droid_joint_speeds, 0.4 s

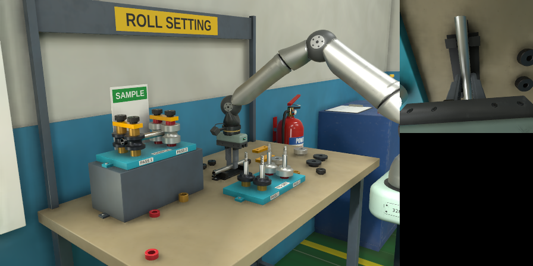R joints 97 47 21 85 -20 52 -69, 112 -590 882, -1 0 -100, 0 -100 0, 18. Torso joints 519. Base. Camera 1135 193 1272, -72 -66 -20, -67 74 -3

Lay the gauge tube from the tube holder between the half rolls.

[0.01, -0.05, 0.02, 0.00, 0.02, 0.05, -0.02, 1.00, 0.000, 0.000, 0.000, 0.000]
